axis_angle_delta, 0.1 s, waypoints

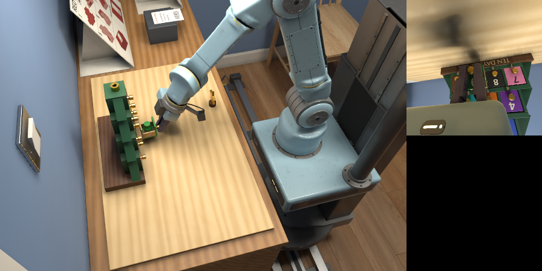R 504 -47 865, 47 2 -88, -3 100 1, 11. Camera 552 618 1678, -16 -59 -79, -97 25 0

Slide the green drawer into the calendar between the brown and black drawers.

position: 0.9 0.0 0.1; rotation: 0.00 0.00 -1.00 4.0; gripper: 0.0
